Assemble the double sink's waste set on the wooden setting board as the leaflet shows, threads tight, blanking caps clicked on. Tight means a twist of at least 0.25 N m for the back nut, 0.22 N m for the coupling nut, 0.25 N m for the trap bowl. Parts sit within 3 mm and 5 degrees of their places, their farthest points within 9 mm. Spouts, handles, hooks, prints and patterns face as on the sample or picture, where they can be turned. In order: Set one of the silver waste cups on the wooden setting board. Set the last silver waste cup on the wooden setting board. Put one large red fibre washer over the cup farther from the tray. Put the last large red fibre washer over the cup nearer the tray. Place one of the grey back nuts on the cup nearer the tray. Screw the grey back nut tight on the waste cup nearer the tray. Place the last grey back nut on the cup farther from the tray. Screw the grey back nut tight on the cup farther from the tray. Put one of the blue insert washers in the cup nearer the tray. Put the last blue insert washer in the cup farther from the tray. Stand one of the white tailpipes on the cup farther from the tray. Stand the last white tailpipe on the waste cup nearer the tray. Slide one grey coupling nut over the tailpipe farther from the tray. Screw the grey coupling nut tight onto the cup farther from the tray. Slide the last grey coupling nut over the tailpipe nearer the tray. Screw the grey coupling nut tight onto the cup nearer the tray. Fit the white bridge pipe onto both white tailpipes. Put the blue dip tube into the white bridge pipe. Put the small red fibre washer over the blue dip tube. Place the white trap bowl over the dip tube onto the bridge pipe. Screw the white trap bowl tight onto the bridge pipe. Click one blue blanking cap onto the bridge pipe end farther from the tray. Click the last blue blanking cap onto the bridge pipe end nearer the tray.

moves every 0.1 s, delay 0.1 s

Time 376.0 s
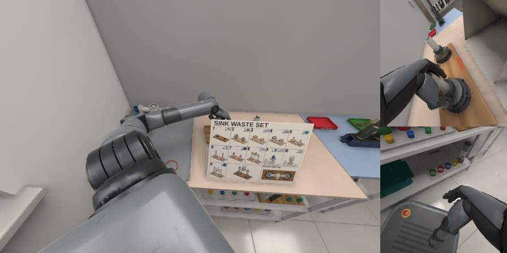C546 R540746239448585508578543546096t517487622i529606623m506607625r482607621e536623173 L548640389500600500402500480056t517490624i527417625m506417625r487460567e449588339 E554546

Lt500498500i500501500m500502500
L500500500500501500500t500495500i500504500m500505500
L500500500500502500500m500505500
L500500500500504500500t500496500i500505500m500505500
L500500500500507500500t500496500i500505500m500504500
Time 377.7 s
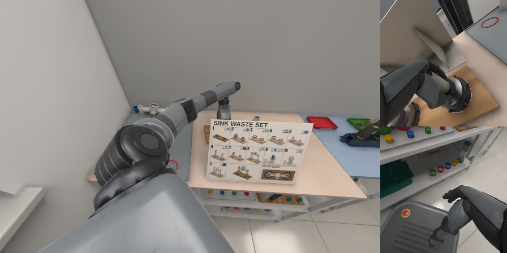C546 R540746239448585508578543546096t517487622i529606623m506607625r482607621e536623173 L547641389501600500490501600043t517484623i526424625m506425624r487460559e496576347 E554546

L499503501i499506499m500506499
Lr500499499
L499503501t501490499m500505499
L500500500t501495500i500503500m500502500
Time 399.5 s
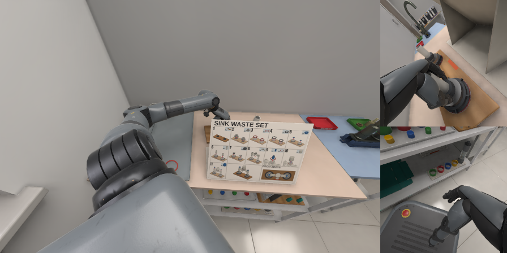C546 R540746239448585509578543546096t517487622i529606623m506607625r482607621e536623173 L548641390501600501400500508040t517482623i526426624m506425624r486457556e452582343 E554546

L501501501t501467490i499516496m500515495
L500500500500500500500t500488498i500505499m500505499
Lt500501500i500499500m500499500
L500498500t500501500i500499500
L501488501t500501500i500498500m500499500
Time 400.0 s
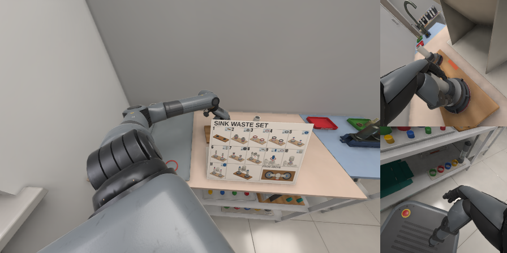C546 R540746239448585508578543546096t517487622i529606623m506607625r482607621e536623173 L548641389500600501400500508044t517485624i526425625m506424625r486457556e451582343 E554546

L501475502t500501500i500498500m500498500
L500461502t500505499i500495500m500495500r500501502
L495455503t500509500i501490500m500490500r500501505
L484457510500497500500t500512500i501485500m500485500r500501505
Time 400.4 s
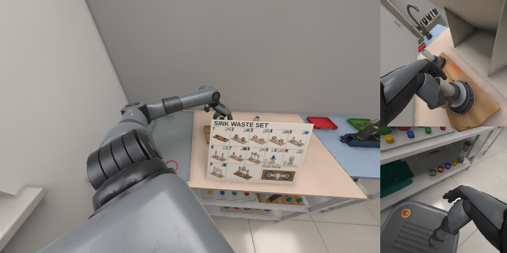C546 R540746239448585508578543546096t517487622i529606623m506607625r482607621e536623173 L547628390501600501400501508051t517488623i526421625m506420625r486458557e450576345 E554546

L473465518500494500500t500510500i501488500r500501505
L464476524499492500500t500506500i501494500m500494500r500501505
L459487528499492500500r500501505
L457492530500492501500
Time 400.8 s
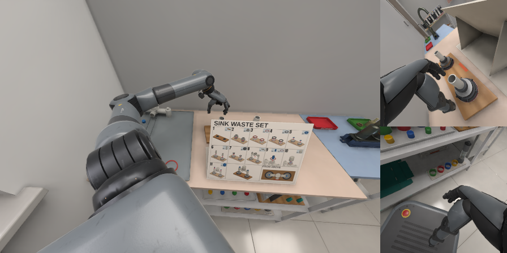C546 R540746239448585508578543546096t517487622i529606623m506607625r482607621e536623173 L535615398501600501400501499075t517499623i528408625m506407625r487459564e442569343 E554546

L458494530500492501500
L458494530500492500500e488491495
L457495530500492500500e490491496
L457495530500492501500e493492497
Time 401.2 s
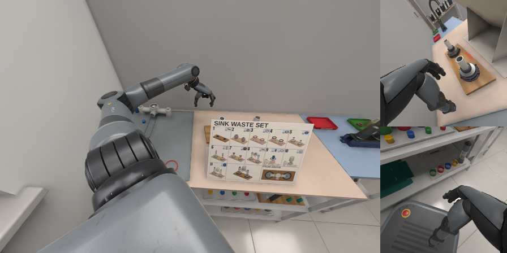C546 R540746239448585508578543546096t517487622i529606623m506607625r482607621e536623173 L516612411501600501401501487075t517499623i528408625m506407625r487459566e436565341 E554546

L458495529500492501500
L460495528500492500500
L463496525500493500500
L470497520500495501500
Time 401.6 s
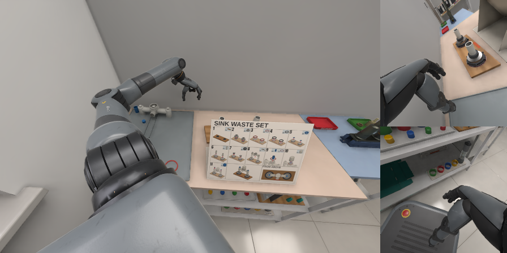C546 R540746239448585508578543546096t517487622i529606623m506607625r482607621e536623173 L498610424501600501403501475075t517499623i528408625m506407625r487459566e435564341 E554546

L478497516500496501500
L485497511500497500500
L491498506500498500500
L496500502
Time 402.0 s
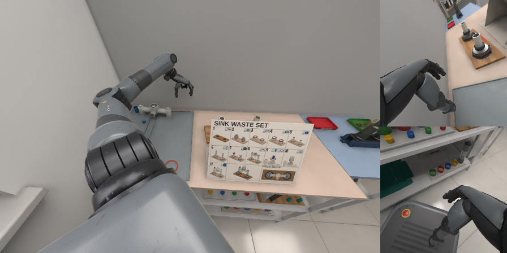C546 R540746239448585508578543546096t517487622i529606623m506607625r482607621e536623173 L489609430501600500405501470075t517499623i528408625m506407625r487459566e436563341 E554546

L499500501
hold
hold
hold
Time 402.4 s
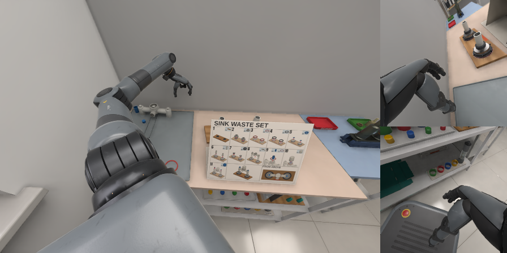C546 R540746239448585508578543546096t517487622i529606623m506607625r482607621e536623173 L489609430501600500405501469075t517499623i528408625m506407625r487459566e437563342 E554546

hold
B500500497
B500500489
B500500476
L502500500 B500500462
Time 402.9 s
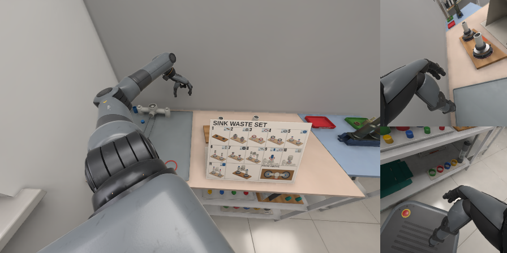C546 R540746239448585508578543546096t517487622i529606623m506607625r482607621e536623173 L489609430501600500405501469075t517499623i528408625m506407625r487459566e437563342 E554546

L503500499 B500500450
L503499499 B500500441
R500500499 B500500435
L501499500 B500500429
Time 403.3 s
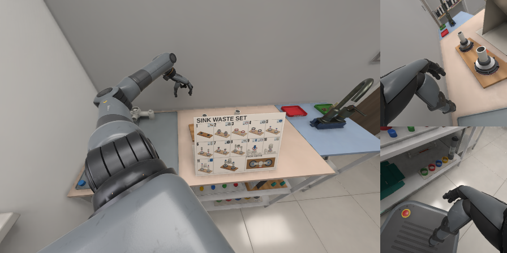C546 R540746239448585508578543546096t517487622i529606623m506607625r482607621e536623173 L490609430501600500405501469075t517499623i528408625m506407625r487459566e437563342 E554546

B500500424
B500500422
B500500422
B500500424
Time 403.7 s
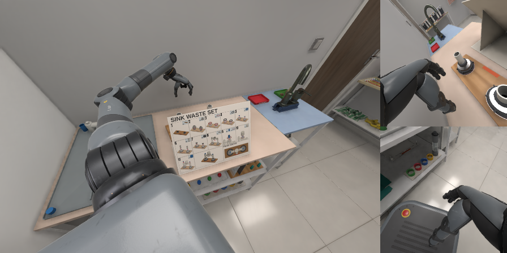C546 R540746239448585508578543546096t517487622i529606623m506607625r482607621e536623172 L490609430500600500405501469075t517499623i528408625m506407625r487459566e437563342 E554546

L500500499 B500500428
B500500435
L499500500 B500500443
B500500453
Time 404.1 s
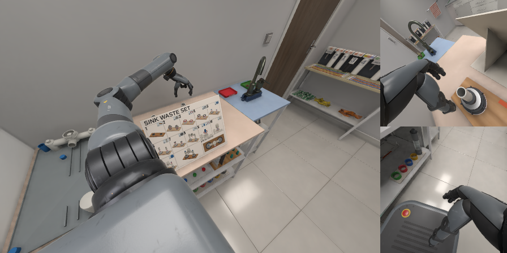C546 R540746239448585508578543546096t517487622i529606623m506607625r482607621e536623173 L490609430500600500405500469075t517499623i528408625m506407625r487459566e437563342 E554546

L499500500 B500500465
L498500500 B500500477
B500500489
L497500500 B494500498
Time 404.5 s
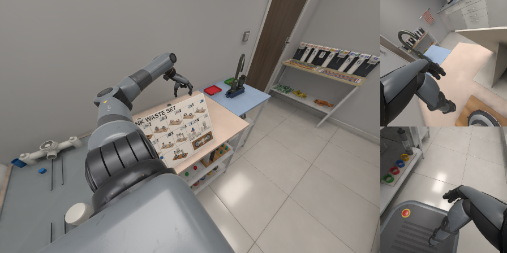C546 R539746239448585508578543546096t517487622i529606623m506607625r482607621e536623173 L489609430500600500405500469075t517499623i528408625m506407625r487459566e437563342 E554546

B481500501
B465500501
R498499499 L496496496 B453500501
B448500501
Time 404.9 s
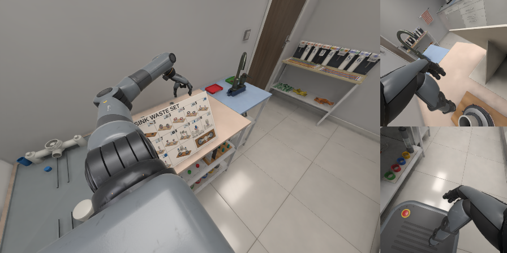C546 R539746239448585508578543546096t517487622i529606623m506607625r482607621e535623172 L489609430500600500405500469075t517499623i528408625m506407625r487459566e436563341 E554546

B451500501
B461500500
B476500500
L504502503500500501500 B492500501
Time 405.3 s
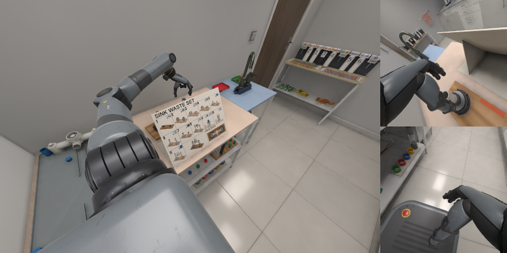C546 R541746240448585509578543546096t517487622i529606623m506607625r482607621e537623174 L490608430501600501405501469075t517499623i528408625m506407625r487459566e438564343 E554546

B500500509
B502500521
L499500500 B501500535
L495499498 B500500547
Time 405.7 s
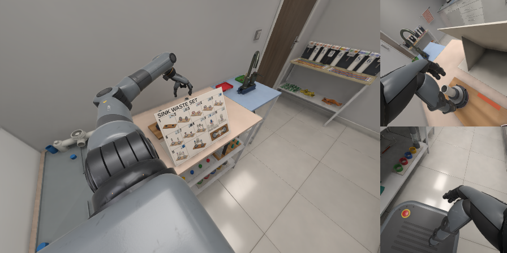C546 R539746239448585508578543546096t517487622i529606623m506607625r482607621e535623172 L489609430500600501405500469075t517499623i528408625m506407625r487459566e436563341 E554546

B499500557
L498500500 B499500565
B500500571
R500500501 B500500575
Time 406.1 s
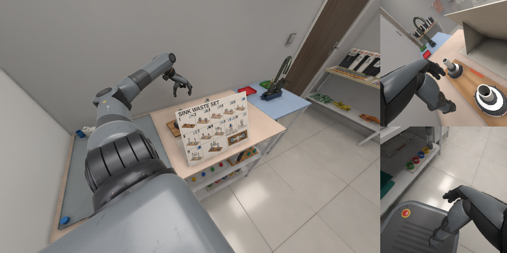C546 R540746239448585508578543546096t517487622i529606623m506607625r482607621e536623173 L488609430500600501405500469075t517499623i528408625m506407625r487459566e436563341 E554546

B500500578
B500500578
B500500577
B500500573
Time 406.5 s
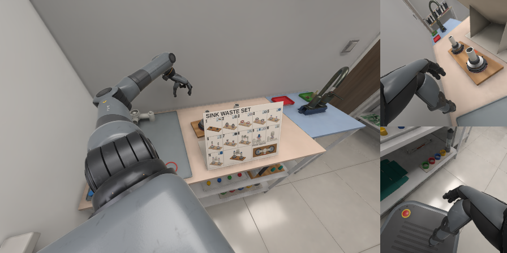C546 R540746239448585508578543546096t517487622i529606623m506607625r482607621e536623173 L488609430500600501405500469075t517499623i528408625m506407625r487459566e437563341 E554546

B500500566
R500500499 B500500558
B500500548
B500500537
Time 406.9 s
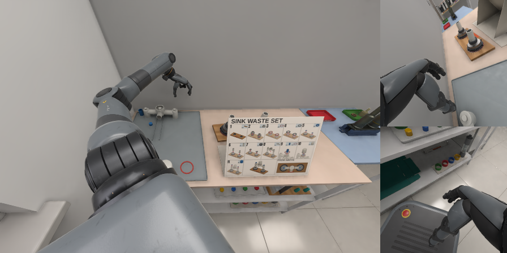C546 R540746239448585508578543546096t517487622i529606623m506607625r482607621e536623173 L488609430500600501405500469075t517499623i528408625m506407625r487459566e437563341 E554546

L502500499 B500500525
B500500512
L503499500
hold
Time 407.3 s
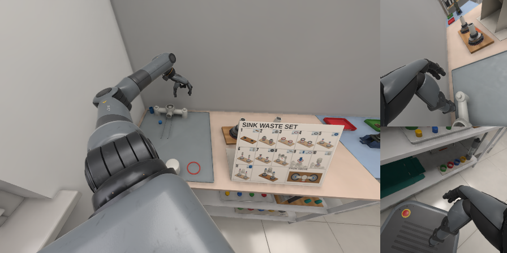C546 R540746239448585508578543546096t517487622i529606623m506607625r482607621e536623173 L489609430500600501405500469075t517499623i528408625m506407625r487459566e437563342 E554546

L501500500
hold
hold
L498501500
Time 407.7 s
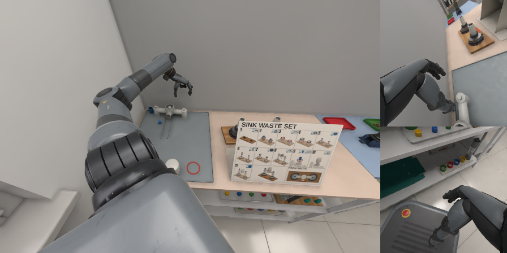C546 R540746239448585508578543546096t517487622i529606623m506607625r482607621e536623173 L489609430500600501405500469075t517499623i528408625m506407625r487459566e437563342 E554546

L491507502500499500500
L482514505500497500500
L472522509500496500500
L465526511500495500500
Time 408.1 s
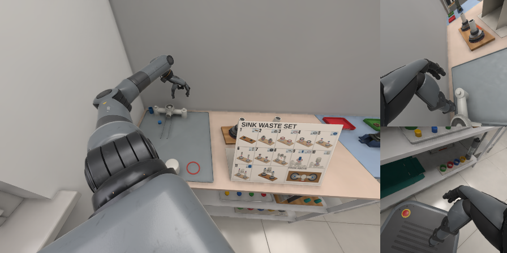C546 R540746239448585508578543546096t517487622i529606623m506607625r482607621e536623173 L482615432500600501406500466075t517499623i528408625m506407625r487459566e436566341 E554546

L464528511500495500500
L466526510500495500500
L473523508500496500500
L479519506500497500500
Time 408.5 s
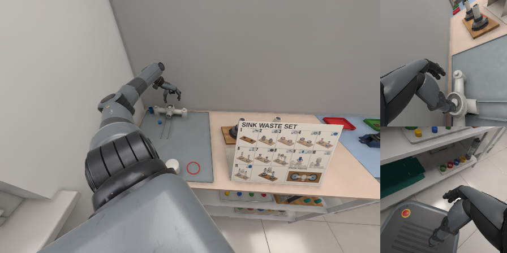C546 R540746239448585508578543546096t517487622i529606623m506607625r482607621e536623173 L467626436501600500409501459075t517499623i528408625m506407625r487459566e439570341 E554546

L489515503
L496511501500499501500
L499506500
hold
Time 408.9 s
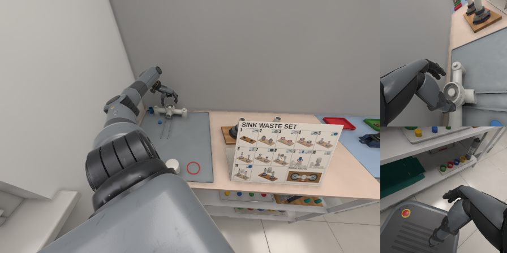C546 R540746239448585508578543546096t517487622i529606623m506607625r482607621e536623173 L464631437500600500409500458075t517499623i528408625m506407625r487459566e441571342 E554546

hold
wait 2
L500508499
L499515498
L499516499
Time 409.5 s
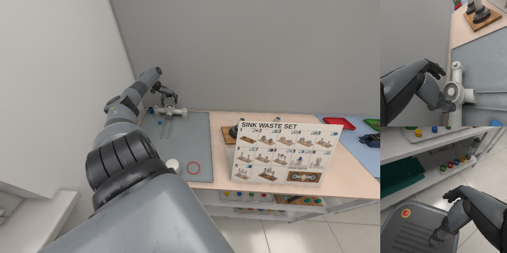C546 R540746239448585508578543546096t517487622i529606623m506607625r482607621e536623173 L464633437500600500409500458075t517499623i528408625m506407625r487459566e441573342 E554546

L500512500
L501508500
L500504499
L500501499
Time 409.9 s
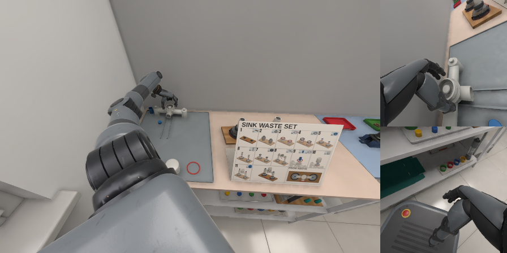C546 R540746239448585508578543546096t517487622i529606623m506607625r482607621e536623173 L464638436500600500409500458075t517499623i528408625m506407625r487459566e443574342 E554546

hold
L500500500
hold
Lt500496500i500503500m500503500
Lt500491500i499508500m500508500
Lt500487500i499512500m500512500
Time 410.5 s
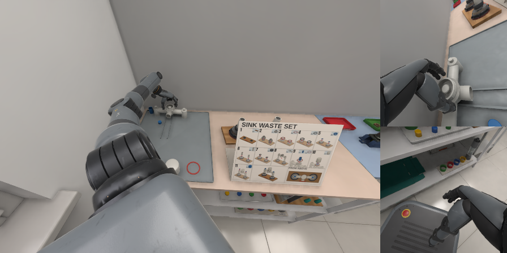C546 R540746239448585508578543546096t517487622i529606623m506607625r482607621e536623173 L464638436500600500409500458072t517498623i528410625m506409625r487459566e443574342 E554546

Lt500488500i499512500m500512500
Lt500489500i499512500m500512500
Lt500493500i500503500m500503499
L500500500t502474496i499510499m500510497r500500498
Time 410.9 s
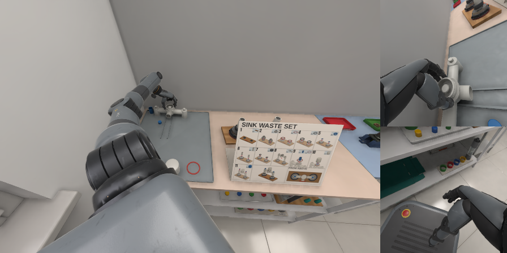C546 R540746239448585508578543546096t517487622i529606623m506607625r482607621e536623173 L464638436500600500409500458053t517490624i527420625m506420625r487459566e443574342 E554546

Lt504456488i499518496m500517494r500500497
L501498500t505453485i498522495m500521493
L504488498t505452483i498526494m500525492r500500497
L511477496r500500497
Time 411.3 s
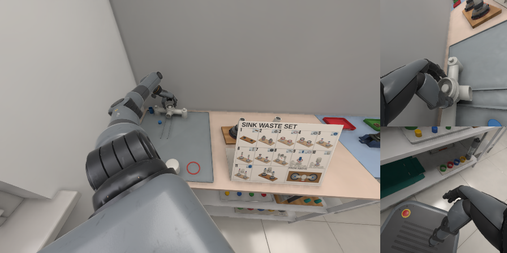C546 R540746239448585508578543546096t517487622i529606623m506607625r482607621e536623173 L464638436500600500409500457050t516487623i527420625m506419624r487459563e442574342 E554546

L525475491500499500500e480490492
L540479485r500500497e480490491
L547483482500498500500
L550485482
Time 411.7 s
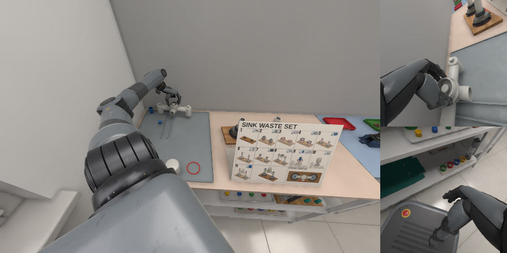C546 R540746239448585508578543546096t517487622i529606623m506607625r482607621e536623173 L477628432500600500410500456050t515486624i527420625m506419624r487459560e434570338 E554546

L550485483500498499500t507453484r500499498
L550486483
L549485483500498500500t507454485i498525495m500524493r500499498
L549485482500498500500
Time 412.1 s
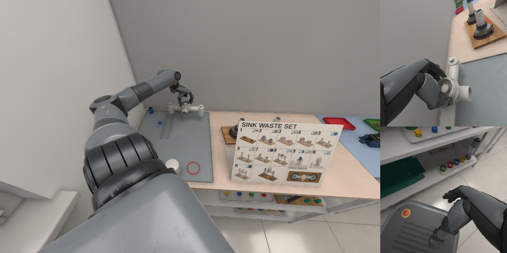C546 R540746239448585508578543546096t517487622i529606623m506607625r482607621e536623173 L498623425500600500411500454050t515486624i527420625m506419624r487458558e433567339 E554546

L550485482t507455485i498524495r500499499
L549485482500498499500e512495509
L549485483t506456486m500523493e515496510
L549485483500498499500
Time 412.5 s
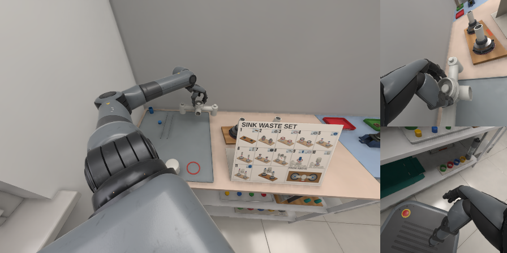C546 R540746239448585508578543546096t517487622i529606623m506607625r482607621e536623173 L520616417500600500413500451050t517487624i527420625m506420624r486457557e438566342 E554546

L549485483500498500500
L549486482500498500500
L549486483
L549485483501499499500
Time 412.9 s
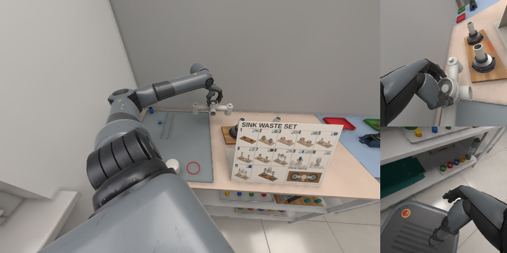C546 R540746239448585508578543546096t517487622i529606623m506607625r482607621e536623173 L541611410499600499414499449050t517487624i527420625m506420624r486457557e449568347 E554546

L548485483501498499500
L548486482500498500500
L549485483500498500500
L550485483500498499500
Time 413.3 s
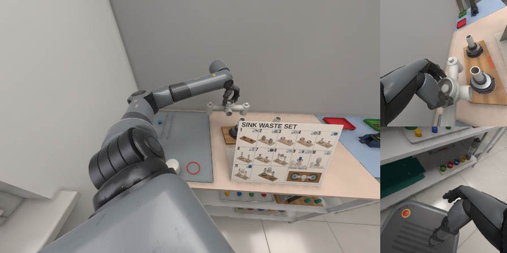C546 R540746239448585508578543546096t517487622i529606623m506607625r482607621e536623173 L563605403499600500415499447050t517487624i527420625m506420624r486457557e465571351 E554546

L549486483500498499500
L548486482
L548485482501499500500
L548486483501498500500
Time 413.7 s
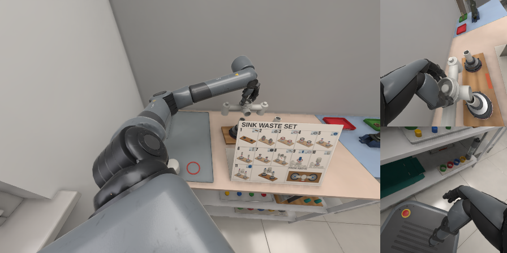C546 R540746239448585508578543546096t517487622i529606623m506607625r482607621e536623173 L584599396500600500417500445050t517487624i527420625m506420624r486457557e484571351 E554546

L544488484
L537493486500499499500
L525502491500499499500
L512511496
